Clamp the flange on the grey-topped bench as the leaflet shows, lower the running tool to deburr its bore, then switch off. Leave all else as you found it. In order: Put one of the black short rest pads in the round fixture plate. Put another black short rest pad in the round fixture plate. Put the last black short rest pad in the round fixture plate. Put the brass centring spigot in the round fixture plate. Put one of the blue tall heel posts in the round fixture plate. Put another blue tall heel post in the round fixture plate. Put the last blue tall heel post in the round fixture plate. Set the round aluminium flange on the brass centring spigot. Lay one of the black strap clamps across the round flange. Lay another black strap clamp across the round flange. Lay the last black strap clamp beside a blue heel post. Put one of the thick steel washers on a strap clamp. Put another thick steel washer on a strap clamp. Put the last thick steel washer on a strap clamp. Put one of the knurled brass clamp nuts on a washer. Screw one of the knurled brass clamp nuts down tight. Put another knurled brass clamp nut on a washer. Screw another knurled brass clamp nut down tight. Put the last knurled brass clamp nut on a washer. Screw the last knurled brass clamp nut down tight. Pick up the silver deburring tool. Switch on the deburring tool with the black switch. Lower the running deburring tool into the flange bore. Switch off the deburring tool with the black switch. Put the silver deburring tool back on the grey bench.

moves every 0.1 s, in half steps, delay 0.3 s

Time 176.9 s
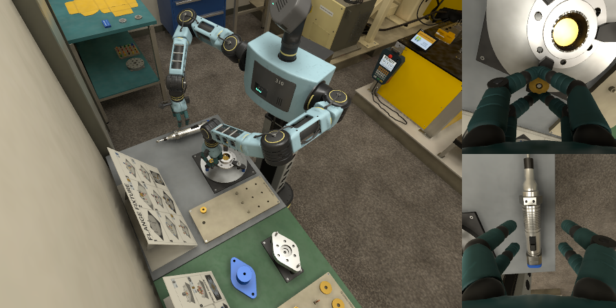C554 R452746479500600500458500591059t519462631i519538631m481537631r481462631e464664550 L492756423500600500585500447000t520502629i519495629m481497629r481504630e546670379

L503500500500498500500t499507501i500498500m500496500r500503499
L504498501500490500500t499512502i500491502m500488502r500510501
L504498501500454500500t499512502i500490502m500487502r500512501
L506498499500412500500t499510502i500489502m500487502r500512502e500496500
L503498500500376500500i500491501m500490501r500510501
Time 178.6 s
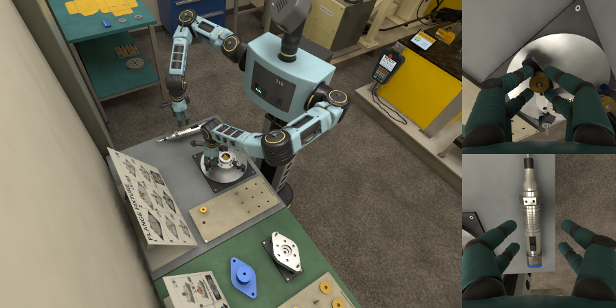C554 R452746479500600500458500591059t519462631i519538631m481537631r481462631e464664550 L492756423500600501494499600014t518515631i519485631m481485631r481515631e547670379

L503498500498344499500
L503500500498344499500e496500505
L503500500500344500500
L503500500500344500500
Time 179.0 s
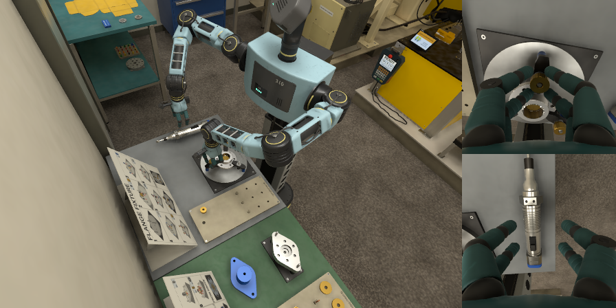C554 R452746479500600500458500591059t519462631i519538631m481537631r481462631e464664550 L492756423500600501423500563014t518515631i519485631m481485631r481515631e547670379

L503498500500344500500
L503498500500344500500
L503498500498342499500
L503498500500342500500
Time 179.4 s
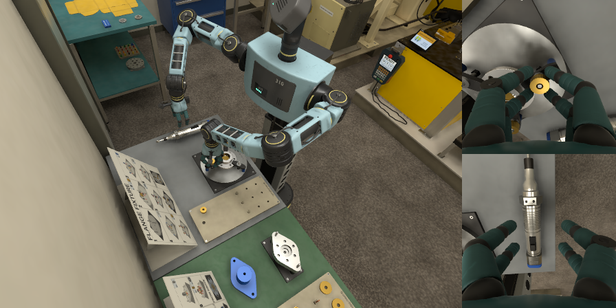C554 R452746479500600500458500591059t519462631i519538631m481537631r481462631e464664550 L492756423500600501401500486014t518515631i519485631m481485631r481515631e547670378

L502500501500342500500e497500503
L503500503500344500500
L504500501500344500500
L503498500500344500500
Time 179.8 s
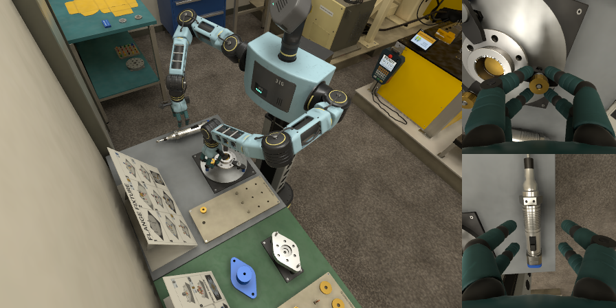C554 R452746479500600500458500591059t519462631i519538631m481537631r481462631e464664550 L492756423500600500443500418014t518515631i519485631m481485631r481515631e547671378

L503498500500350500500
L503498500501388498500
hold
hold
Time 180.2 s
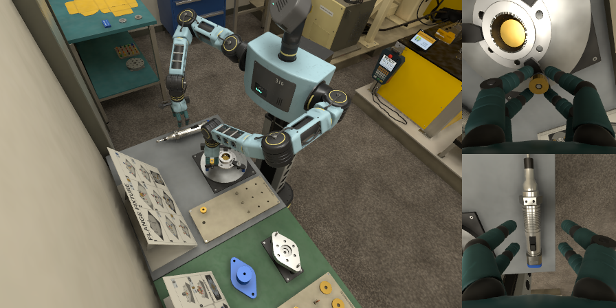C554 R452746479500600500458500591059t519462631i519538631m481537631r481462631e464664550 L492756423500600500521500402014t518515631i519485631m481485631r481515631e547671378

L503500500500490500500
hold
hold
hold
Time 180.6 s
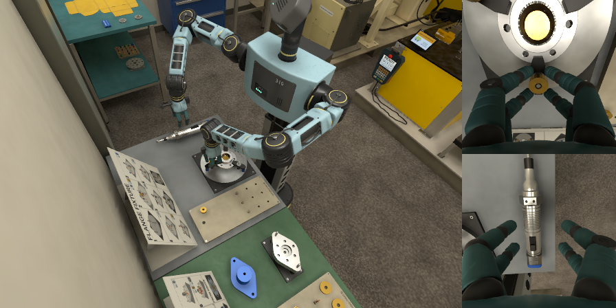C554 R452746479500600500458500591059t519462631i519538631m481537631r481462631e464664550 L492756423500600501548500412014t518515631i519485631m481485631r481515631e547671378

Lt500495500i500506500m500505500r500495500
hold
Lt500495500m500505500
Lt500495500i500506500m500505500r500495500
Lt500495500i500506500m500500499r500495500
